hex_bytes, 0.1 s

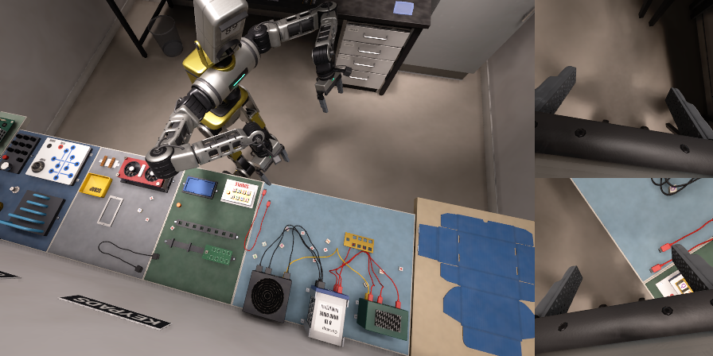R -5 881 353, 35 90 -26, -60 0 -80, 110. L 236 880 672, 35 90 -26, -60 0 -80, 110. Base. Camera 1935, -5 94 34, 100 5 0

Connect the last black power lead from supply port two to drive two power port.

8008008008008008000008008008008008008000006A880C761
